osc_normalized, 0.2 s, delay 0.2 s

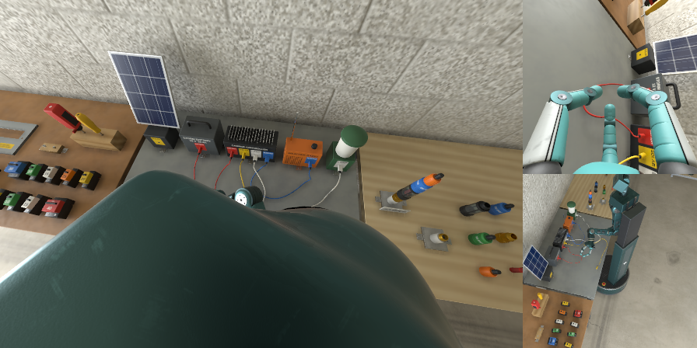R 114 368 95, -5 87 -49, 87 28 40, 28, tips 0 -22 152, 19 11 152, -19 11 152. Base. Head 41 64. Camera 76 41 769, 33 29 -90, 66 -75 0

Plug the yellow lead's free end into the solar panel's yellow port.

[-0.239, -0.136, -0.041, 0.034, -0.005, 0.236, 0.62, 0.000, 0.000, 0.000, 0.000, 0.000, 0.000, 0.000, 0.000, 0.000, 0.000, 0.000, 0.000, 0.000, 0.000]
